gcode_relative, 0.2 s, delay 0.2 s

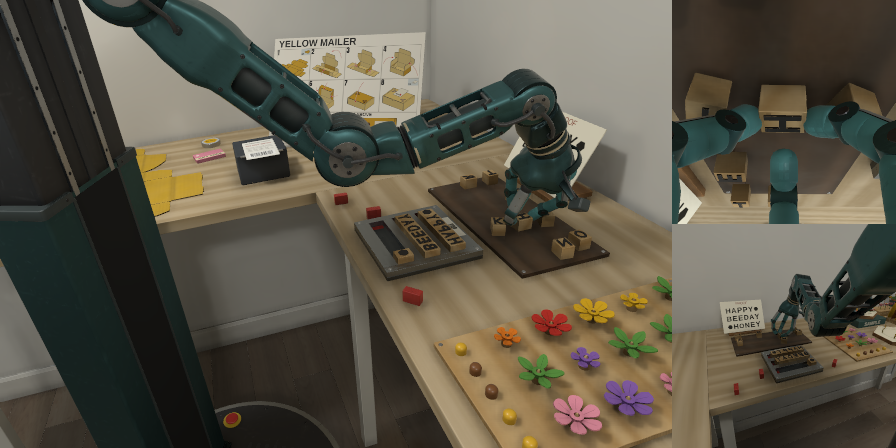R 590 201 889, -19 36 -91, -98 1 21, 27, tips 0 -25 152, 20 11 152, -15 9 150. Base. Camera 434 -594 1317, -19 85 -49, 98 17 -9

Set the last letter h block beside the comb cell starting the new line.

G91 G1 X-2.0 Y-0.8 Z14.0 A0.2 B-0.4 C0.0 S12.1
